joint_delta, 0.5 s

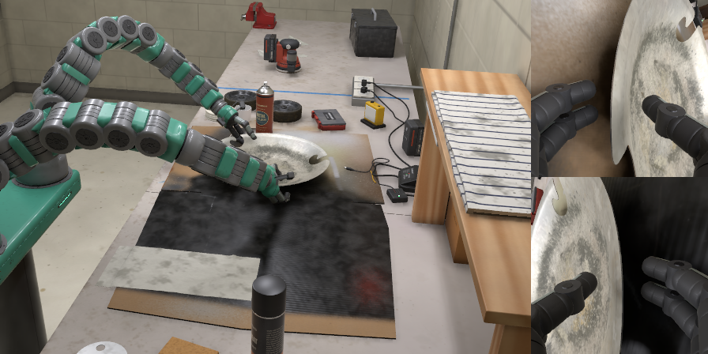R joints -35 21 17 13 50 17 56, 816 199 43, 29 78 -55, 26 -62 -74, 36, tips 0 -27 146, 12 26 147, -12 26 147. L joints 30 14 21 23 40 14 35, 673 530 43, 76 -34 -55, 26 -62 74, 37, tips 0 28 145, 12 -27 146, -12 -25 146. Camera 967 -1474 930, -11 88 -45, 99 13 3

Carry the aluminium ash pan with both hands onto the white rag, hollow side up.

R499500501500501500499480t500511500i500491500m500491500 L498500502500501500498483t500490500i500508500m500509500
